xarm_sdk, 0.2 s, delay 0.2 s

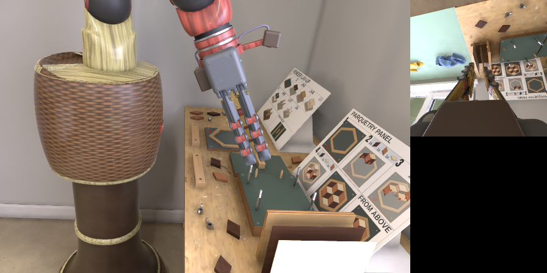R 426 -472 322, 45 -5 -89, 5 100 -3, 22. Base. Camera 326 -933 556, 3 90 -43, 99 2 10
arm.set_servo_cartesian([425.7, -472.3, 322.4, -178.3, 27.1, 178.1])
arm.set_gripper_position(140)
base.move(0.0, 0.0, 0.0)

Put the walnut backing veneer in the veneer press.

arm.set_servo_cartesian([505.4, -471.8, 255.8, -179.0, 26.1, 182.5])
base.move(0.0, 0.1, 0.0)
